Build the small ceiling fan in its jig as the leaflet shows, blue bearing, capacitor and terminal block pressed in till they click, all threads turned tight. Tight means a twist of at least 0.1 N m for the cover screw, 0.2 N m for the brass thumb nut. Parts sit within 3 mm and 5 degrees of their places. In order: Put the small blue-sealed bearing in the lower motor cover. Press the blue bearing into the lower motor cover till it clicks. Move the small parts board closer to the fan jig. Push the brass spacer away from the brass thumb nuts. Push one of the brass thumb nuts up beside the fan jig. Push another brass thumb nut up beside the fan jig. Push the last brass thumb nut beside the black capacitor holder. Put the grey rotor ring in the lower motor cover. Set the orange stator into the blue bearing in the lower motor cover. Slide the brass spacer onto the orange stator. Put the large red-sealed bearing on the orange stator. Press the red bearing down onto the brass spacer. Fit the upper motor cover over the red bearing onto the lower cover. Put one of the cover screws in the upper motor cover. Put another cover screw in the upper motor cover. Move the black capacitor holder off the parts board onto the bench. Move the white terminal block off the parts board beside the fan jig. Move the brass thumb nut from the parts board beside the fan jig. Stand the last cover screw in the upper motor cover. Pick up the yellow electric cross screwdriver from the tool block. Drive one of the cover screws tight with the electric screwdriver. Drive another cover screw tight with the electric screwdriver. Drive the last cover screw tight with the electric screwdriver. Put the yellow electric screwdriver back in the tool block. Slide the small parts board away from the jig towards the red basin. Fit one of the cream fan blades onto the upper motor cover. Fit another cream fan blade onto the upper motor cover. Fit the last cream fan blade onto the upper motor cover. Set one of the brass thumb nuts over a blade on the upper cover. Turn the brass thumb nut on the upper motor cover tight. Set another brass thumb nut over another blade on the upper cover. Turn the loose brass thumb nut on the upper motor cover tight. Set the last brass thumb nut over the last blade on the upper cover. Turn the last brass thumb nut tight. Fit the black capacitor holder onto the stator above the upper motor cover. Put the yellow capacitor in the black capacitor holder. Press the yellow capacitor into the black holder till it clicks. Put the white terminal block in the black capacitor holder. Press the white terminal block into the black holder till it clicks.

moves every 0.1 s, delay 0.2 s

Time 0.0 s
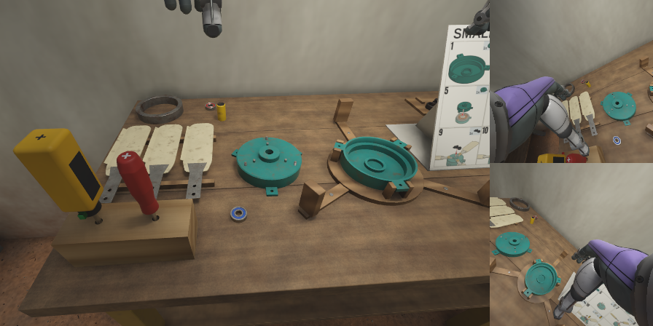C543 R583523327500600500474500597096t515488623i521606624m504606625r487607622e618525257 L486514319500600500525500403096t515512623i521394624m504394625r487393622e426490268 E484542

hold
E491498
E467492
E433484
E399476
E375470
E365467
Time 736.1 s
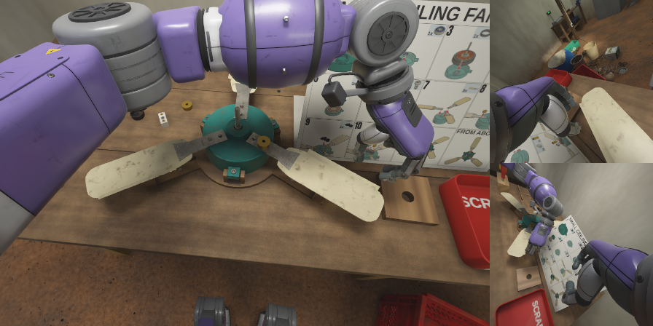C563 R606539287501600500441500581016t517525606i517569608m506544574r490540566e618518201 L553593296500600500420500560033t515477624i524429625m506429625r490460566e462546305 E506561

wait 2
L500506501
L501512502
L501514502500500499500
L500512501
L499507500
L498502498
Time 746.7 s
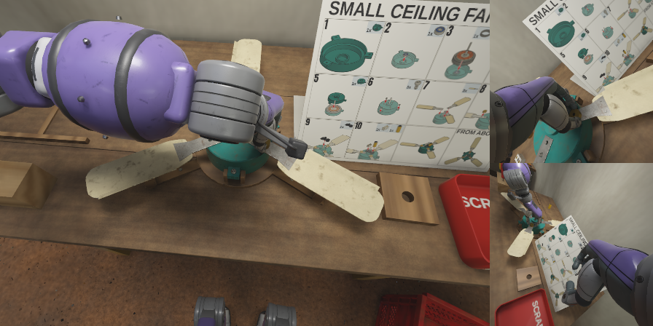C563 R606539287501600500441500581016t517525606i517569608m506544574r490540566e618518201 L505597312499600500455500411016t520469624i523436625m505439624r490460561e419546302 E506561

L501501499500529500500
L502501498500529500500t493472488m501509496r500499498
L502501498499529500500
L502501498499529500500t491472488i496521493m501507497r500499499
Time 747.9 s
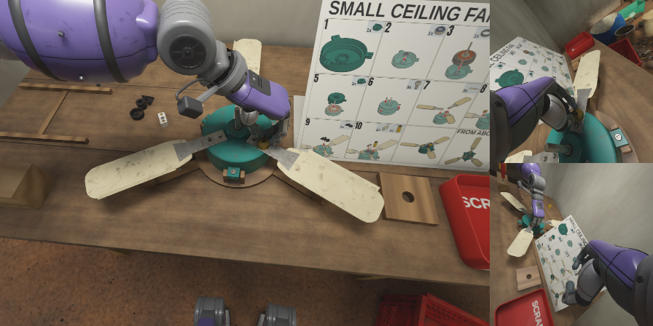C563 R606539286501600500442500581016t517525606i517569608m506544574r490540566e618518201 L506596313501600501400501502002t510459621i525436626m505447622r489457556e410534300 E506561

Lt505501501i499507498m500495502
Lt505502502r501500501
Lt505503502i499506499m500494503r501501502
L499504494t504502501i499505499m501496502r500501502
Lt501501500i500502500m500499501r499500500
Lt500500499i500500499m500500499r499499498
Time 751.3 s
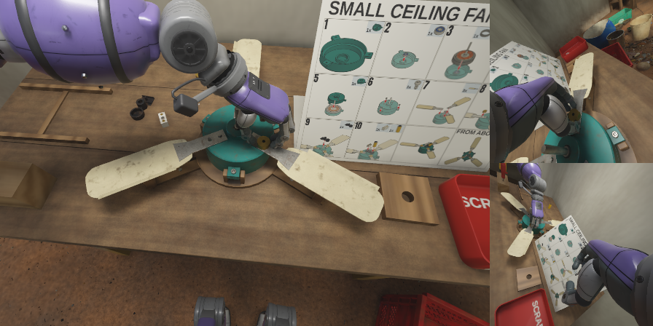C563 R606539287501600500442500581016t517525606i517569608m506544574r490540566e618518201 L505597312501600500400501507030t515476624i524431625m507431625r490460566e410535300 E506561

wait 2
L500501500t500497500i500501500m500502500
Lt500494500i500507500m500508500
Li500510500m500510500
Lt500495500i500504500m500505500
Lt500499500i499500500m500501500
Lt501484495i499506498m499507496r500500498
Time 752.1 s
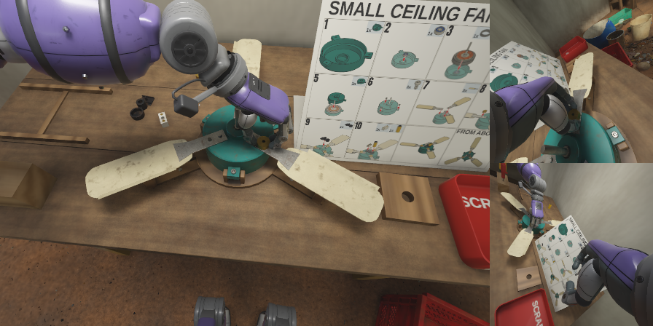C563 R606539287501600500442500581016t517525606i517569608m506544574r490540566e618518201 L505597312501600500400501507021t515471624i524436625m507435626r490460566e410535300 E506561

Lt503470488i498515495m499515493r500500497
Lt505461480i497521491m499521489
L500500500500499500500t505463481i497520492r500500497
L500500500500494500500t505462481i497521492m498522490r500500497
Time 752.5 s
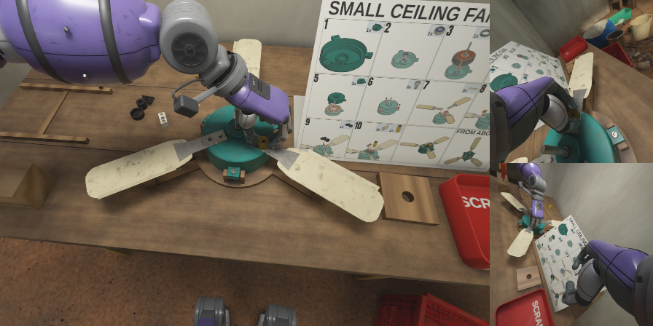C563 R606539287501600500442500581016t517525606i517569608m506544574r490540566e618518201 L505597312501600500400501507017t515468624i524437625m507436625r490460564e410535300 E506561

L499500499500487500500r500500497e497493499
L499500498500480501500i495520492m495522489r500500497
L499500498500476501500
L500500499500474500500t508465483i495517493m496521489r500499497
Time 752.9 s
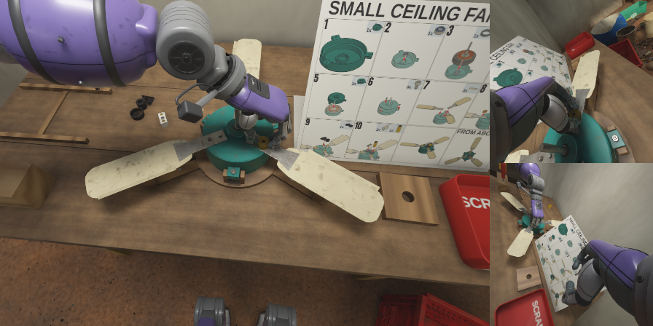C563 R606539286501600500441500581016t517525606i517569608m506544574r490540566e618518201 L505597312501600500400501494016t515468624i527438625m511436626r490460561e410534299 E506561

L500500501500473500500t511467484m503517491
L500500501500473500500m504517492r500499498
L500500501500473500500t514468485r500499498
L500501499499474500500i494519493m499519491
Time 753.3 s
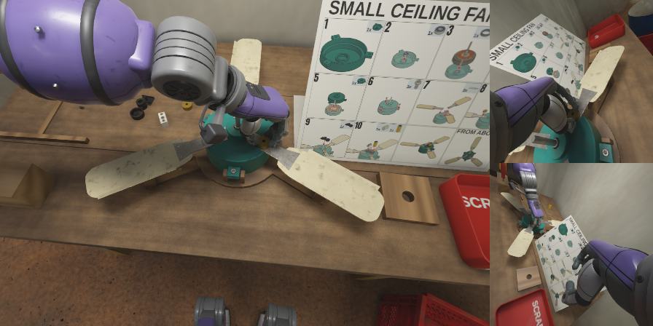C563 R606539286501600500442500581016t517525606i517569608m506544574r490540566e618518201 L505597311500600500409500459014t509466623i527438625m505437625r490459557e409535299 E506561

L500504498499474500500t509474487i496512495m499516492r500499499
L499504498499473500500t510475489i496511496m499515493
L499503499499472501500t511477490i497509496m499514493e518510507
L498503499499472501500t512480492i498508497m499513494
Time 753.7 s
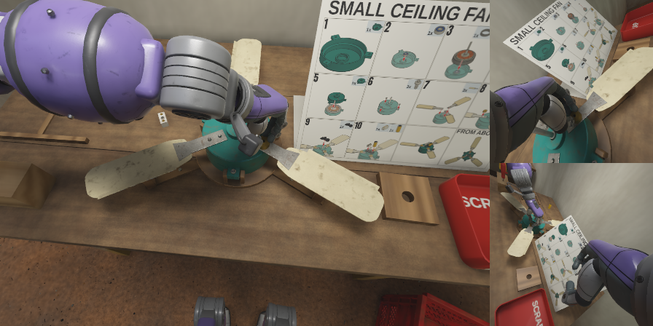C563 R606539286501600500442500581016t517525606i517569608m506544574r490540566e618518201 L506596312501600500430501429006t506462621i524443623m507439625r490458556e412540300 E506561

L498503499499473501500t512483494i498506498m499512495
L498503498499473502500t513485495i498505499m499510496e526509508
L499503498499474502500t513488496i498504499m499509496
L499504497499477502500t512490497i498503499m499507496
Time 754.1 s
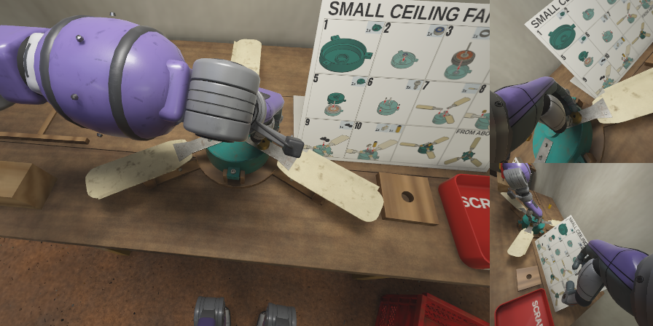C563 R606539287501600500441500581016t517525606i517569608m506544574r490540566e618518201 L506596312502600501462501408003t504460620i524444623m507440625r490457556e419545302 E506561

L499504497499482501500t513492498i499502499m499506497
L500504497498490501500i499501500
Lt513491497i499503499m500506497
Lt513488497i498505499m500507497
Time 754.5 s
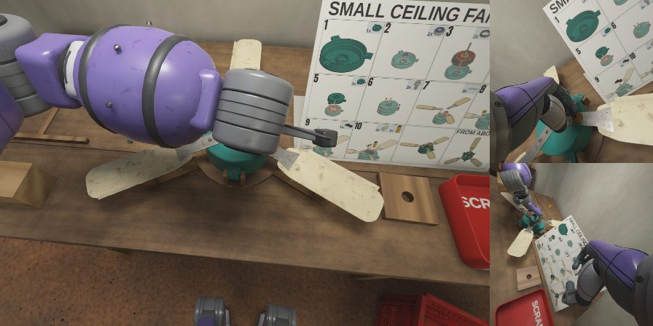C563 R606540287501600500441500581016t517525606i517569608m506544574r490540566e618518201 L505596312502600501491502400001t504458620i524443623m506442624r490457556e428548304 E506561

Lt513488496
Lt513487495i498505498
Lt513489496i498504498
Lt512491497i499503499m500506497
Lt512497499i499500500m500501498r500500502
Lt511509503i500492502m500493501r500502506
Lt510518504i501487502m500488501r500504507
Lt511519504i501486502m500488502r500502507
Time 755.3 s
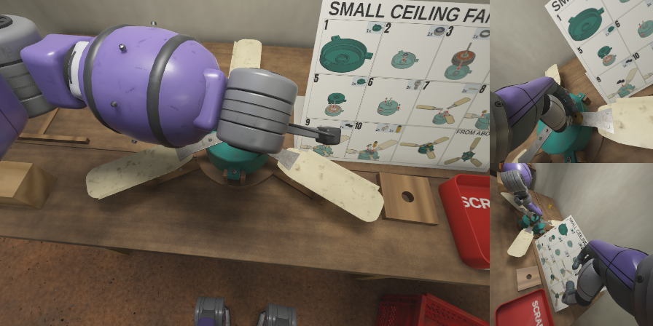C563 R606539287501600500442500581016t517525606i517569608m506544574r490540566e618518201 L505596312501600501492501400001t504458620i523443623m506442624r490457556e429548304 E506561

Lt507517503i501489502r500500505
Lt506514502i500497501
L500501499t501502500
L500500499t498497500
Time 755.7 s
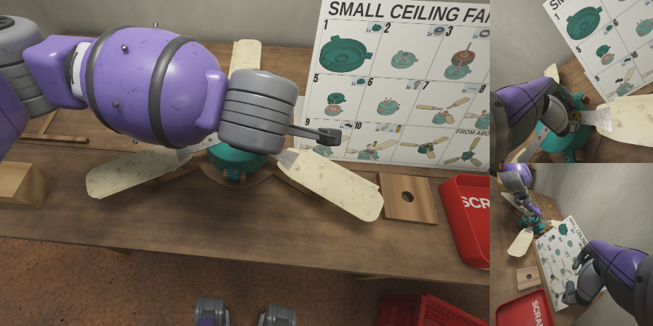C563 R606540287501600500442500581016t517525606i517569608m506544574r490540566e618518201 L506597312501600500492500400032t515477624i524429625m506430625r490460565e429549304 E506561

L500494499
L500488500e501491503
L500485500
L500487500
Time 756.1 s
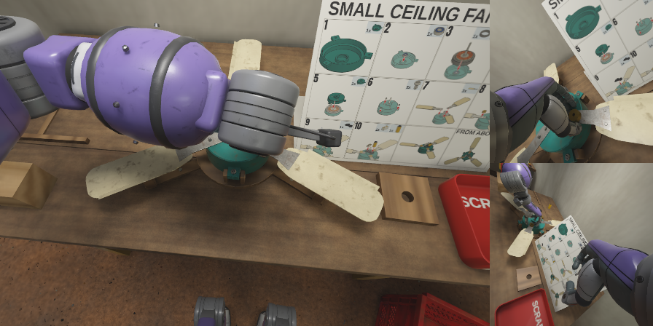C563 R606539287501600500442500581016t517525606i517569608m506544574r490540566e618518201 L506596311501600500492500400034t516478625i524429626m506429625r490460566e430548304 E506561

L500492500
hold
hold
hold
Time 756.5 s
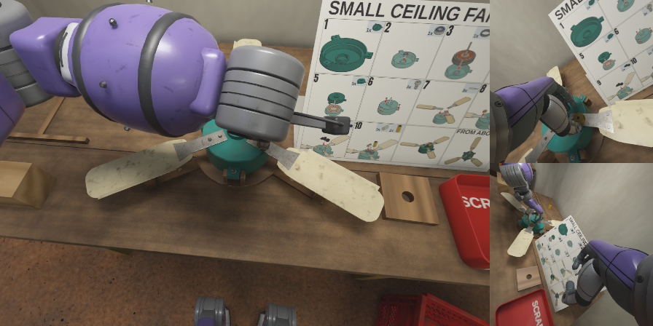C563 R606539286501600500442500581016t517525606i517569608m506544574r490540566e618518201 L506591311501600500492500400034t515478625i524429626m506429625r490460566e430545305 E506561

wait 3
L501491500500502500500
L503483499500504500500
L508486498500510500500
L514494496500517500500
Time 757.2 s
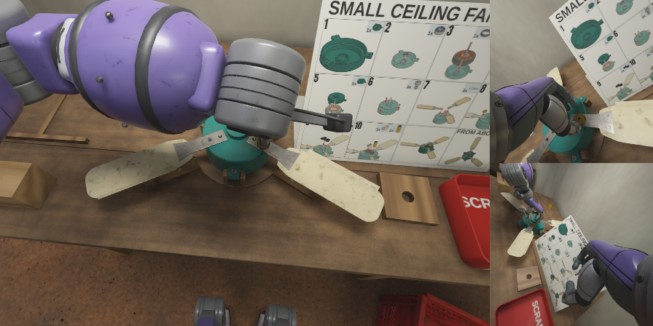C563 R606539286501600500441500581016t517525606i517569608m506544574r490540566e618518201 L506588311501600500490500401034t515478625i524429626m506429625r490460566e430544305 E506561

L519499495500524500500e497492501
L522501493500528500500
L525501492500532500500
L526501492500534500500
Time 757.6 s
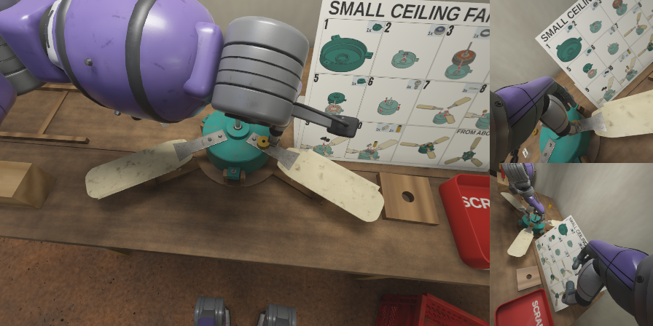C563 R606539286501600500442500581016t517525606i517569608m506544574r490540566e618518201 L512586309500600500464500407034t515478625i524429626m506429625r490460566e430541306 E506561

L527501493500535500500
L527501492500536499500e504495501
L527501492500535499500e507494502
L527501492500535499500e512493503
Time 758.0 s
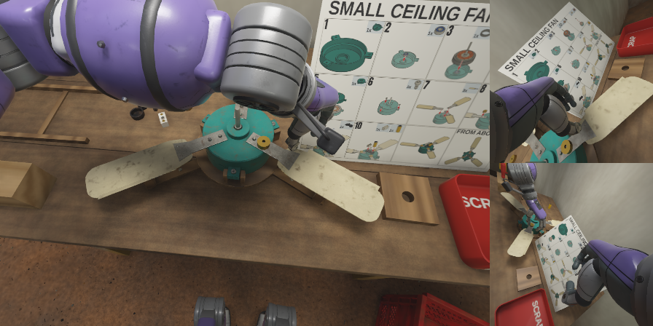C563 R606539286501600500442500581016t517525606i517569608m506544574r490540566e618518201 L523586306499600500424499435034t515478625i524429626m506429625r490460566e430540306 E506561

L528501492500535500500
L527501492500535500500
L527501492500535499500
L526501493500534499500
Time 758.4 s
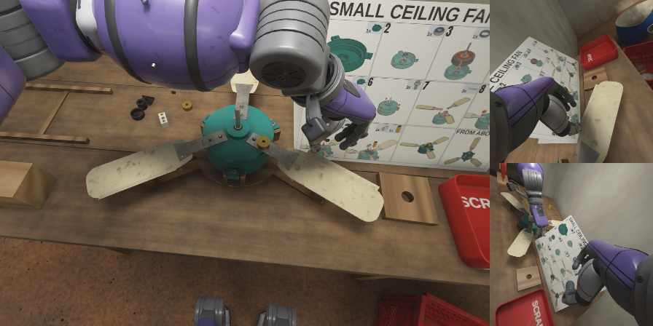C563 R606540287501600500442500581016t517525606i517569608m506544574r490540566e618518201 L534587302499600500402499480034t515478625i524429626m506429625r490460566e435537308 E506561

L527501493500535500500
L526501492500534500500
L524501492500531500500
L520502493500526499500
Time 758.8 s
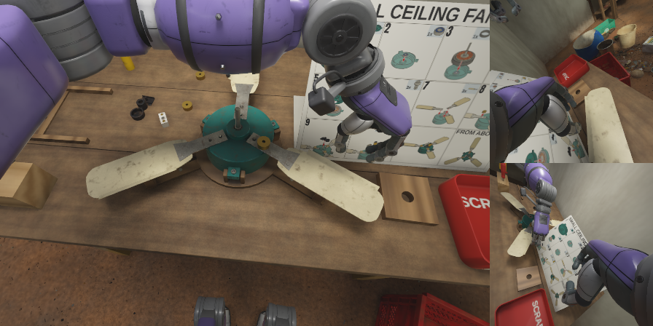C563 R606540287501600500442500581016t517525606i517569608m506544574r490540566e618518201 L545587299500600500404500529034t515478625i524429626m506429625r490460566e447538309 E506561

L513511496500518500500
L507521498500510500500
L503526499501505500500
L501524500e502510498
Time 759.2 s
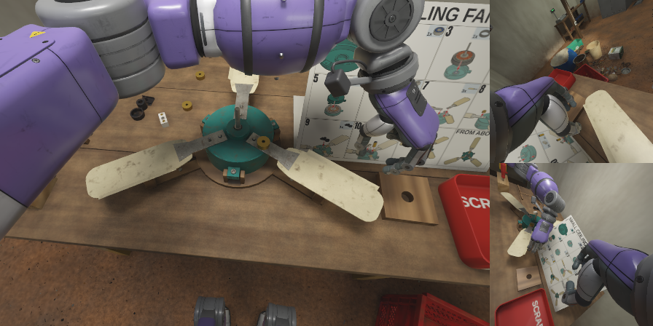C563 R606540287501600500441500581016t517525606i517569608m506544574r490540566e618518201 L552590297500600500419500558034t515478625i524429626m506429625r490460566e461542307 E506561

L499517499
L498508498
L497503496
L497501496
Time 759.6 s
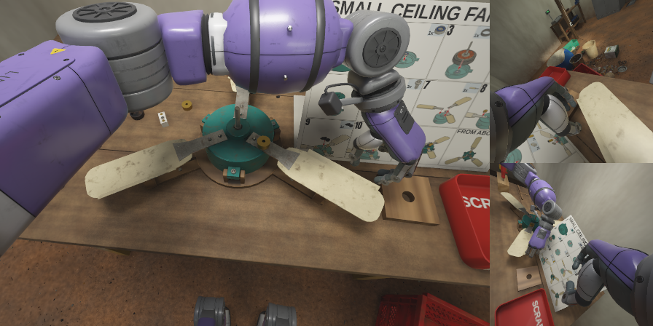C563 R606539286501600500442500581016t517525606i517569608m506544574r490540566e618518201 L553598296500600501420500560034t515478625i524429626m506429625r490460566e463546305 E506561

L498500497
hold
L500496501i500500499
L501491502
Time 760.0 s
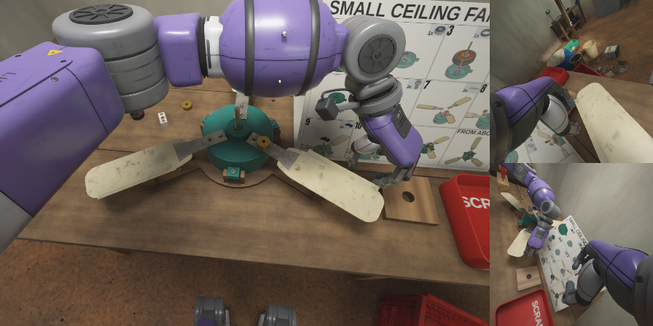C563 R606539286501600500442500581016t517525606i517569608m506544574r490540566e618518201 L552599295500600501420500560033t515478625i523429626m506429625r490460566e461547305 E506561

L502487502
L501486501
L500490501
Li500500501
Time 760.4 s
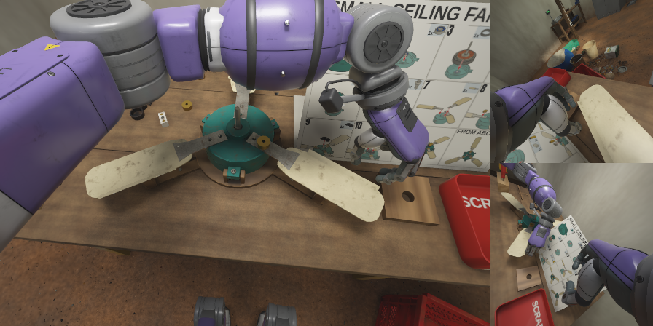C563 R606539286501600500442500581016t517525606i517569608m506544574r490540566e618518201 L553595296500600501420500560034t515478625i523429625m506429625r490460566e462545306 E506561

hold
hold
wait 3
L502508501499499500500
L502516501
